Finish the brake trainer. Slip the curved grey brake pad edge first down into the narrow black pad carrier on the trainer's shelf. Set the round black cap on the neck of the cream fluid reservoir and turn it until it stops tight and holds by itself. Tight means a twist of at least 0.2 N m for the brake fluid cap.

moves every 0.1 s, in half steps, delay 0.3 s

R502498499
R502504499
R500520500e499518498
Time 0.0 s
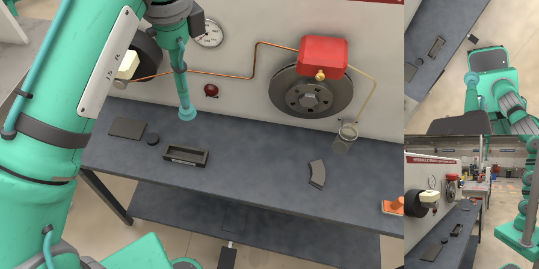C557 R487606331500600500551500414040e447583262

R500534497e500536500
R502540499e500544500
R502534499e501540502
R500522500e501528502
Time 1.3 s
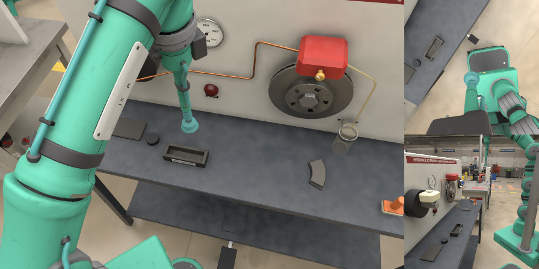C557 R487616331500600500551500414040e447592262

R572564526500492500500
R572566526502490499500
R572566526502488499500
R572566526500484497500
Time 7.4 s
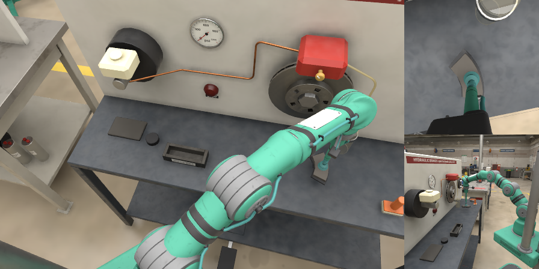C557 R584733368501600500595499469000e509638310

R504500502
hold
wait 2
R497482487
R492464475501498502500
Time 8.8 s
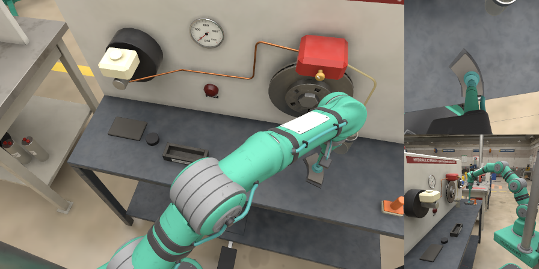C557 R573719360508599507598493479000e496619298

R436498520515472480500
R431498521515470477500
R429498521513468476500
R427498522515466474500
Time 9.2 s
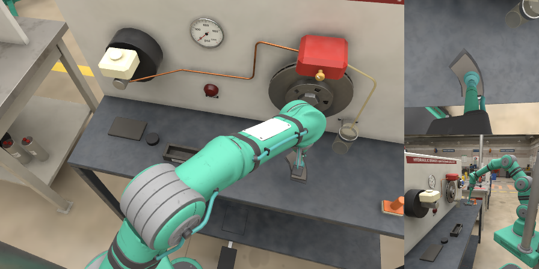C557 R558717363520596518598480496000e480608290

R426500523518466475500
R426498523517468473500
R424498525517468473500e452490459
R424498525517468473500e462492464
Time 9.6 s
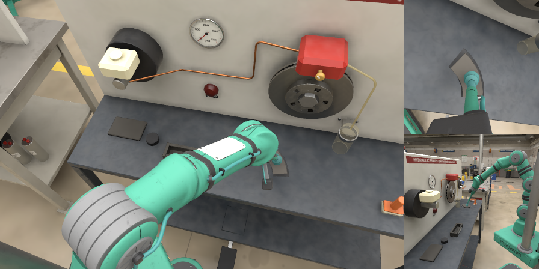C557 R542717368533587536590460516000e464602280

R427500525517470473500e469498469
R424498527519470473500
R424498527520470478500
R425498526523470484500
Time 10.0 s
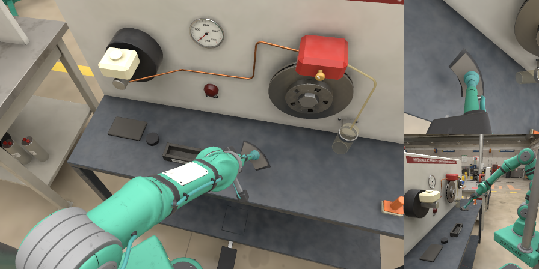C557 R525717372539573556573438530000e454600270

R428500526524468485500
R430498525524468485500
R423500526524470485500
R414500528524474482500
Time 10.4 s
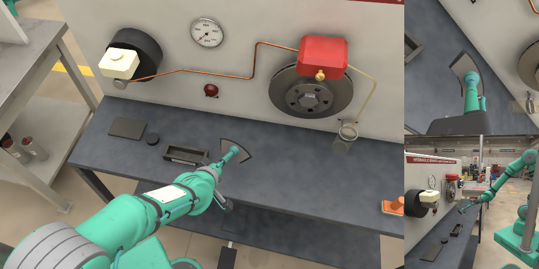C557 R508717377536556575554422532000e450601266

R412500529522480479500
R412500529516486479500
R414506528511490483500
R417520528508494488500
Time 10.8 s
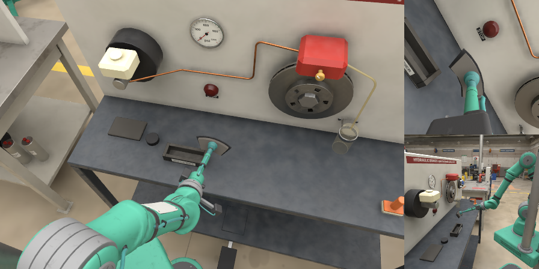C557 R490717383525537590537411526000e450606269

R431534524505496493500
R459538513
R485530507
R497516503
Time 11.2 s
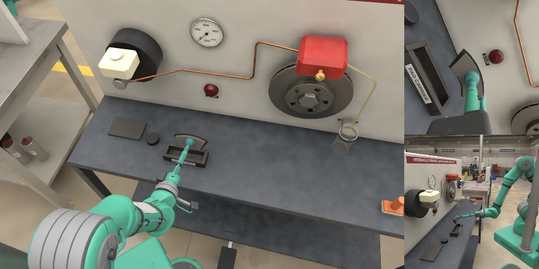C557 R471720388524526593524405520000e448612276

hold
hold
hold
hold
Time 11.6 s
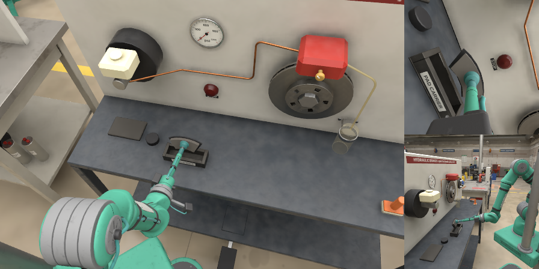C557 R468726389523526594523405520000e447616283

hold
R501500504
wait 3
R500512503
R497526503
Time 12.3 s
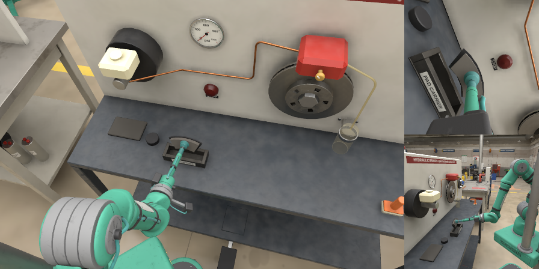C557 R468726390523526594523405520000e447616283

R497534503
R500534503
R501530502
R500522500
R500514500
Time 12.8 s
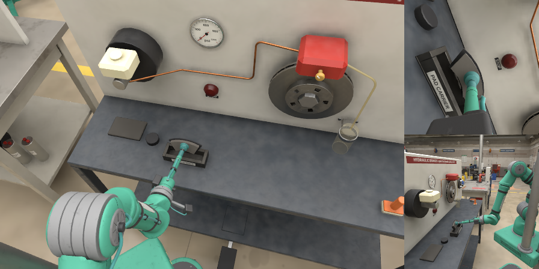C557 R467731390523526594523405520000e447620288

R501512502
R501506502
R501502502500500500530
hold
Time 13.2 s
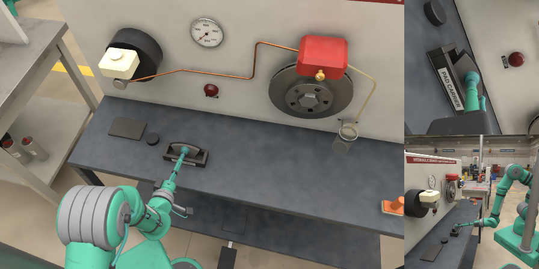C557 R467736390523526594523405520000e447624292

hold
hold
hold
hold
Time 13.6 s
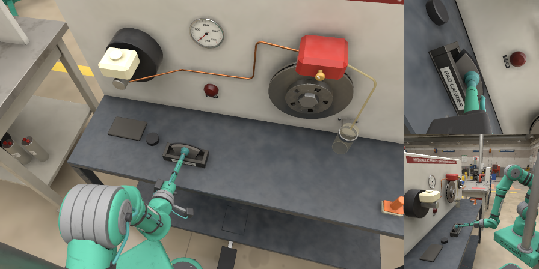C557 R467737390523525594523405520000e448625293

hold
hold
hold
R502498499
R502498496
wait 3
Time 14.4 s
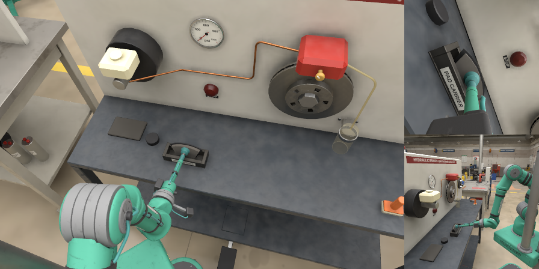C557 R467737390523526594523405520040e447625293

R499486493
R497472487
R496454485496500498500
R495440488492498496500
R489446496482494494500
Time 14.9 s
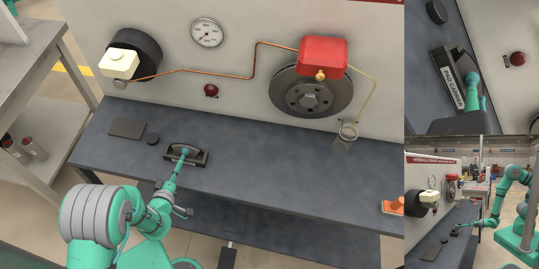C557 R467736389523526594523405520040e447624291

R481460505472490492500
R474470509469486492500
R472480510468482493500
R472488513466480494500
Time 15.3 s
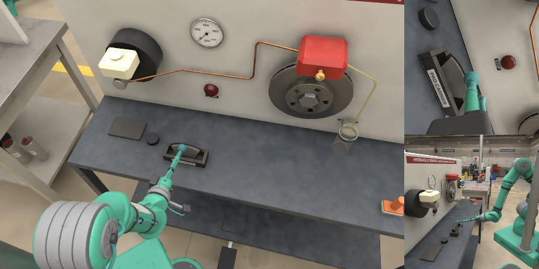C557 R466725387522532592520406527040e446612279

R469494516466478497500
R467496517465476496500
R467498517464476491500
R470498517464478488500
